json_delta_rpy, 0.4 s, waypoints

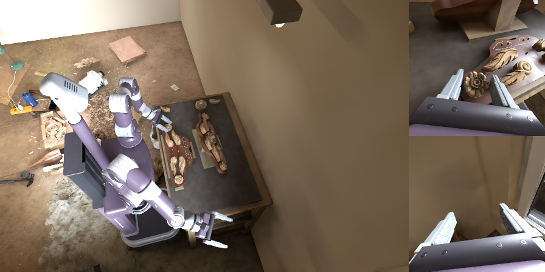R 412 -464 1197, 82 -39 -41, -47 -87 -11, 94. L 284 349 863, 68 -40 -62, -50 -86 0, 57. Base. Camera 252 -675 2302, 15 52 -84, 97 -25 1

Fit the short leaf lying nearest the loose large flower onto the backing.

{"right": {"position": {"x": 0.1, "y": 0.0, "z": 0.0}, "rotation": {"roll": 0.1, "pitch": 0.0, "yaw": 0.0}}, "left": {"position": {"x": 16.8, "y": 8.5, "z": 49.1}, "rotation": {"roll": 0.4, "pitch": 0.7, "yaw": 1.8}}, "base": {"forward": -0.1, "left": 0.0, "turn_left": 0.0}}
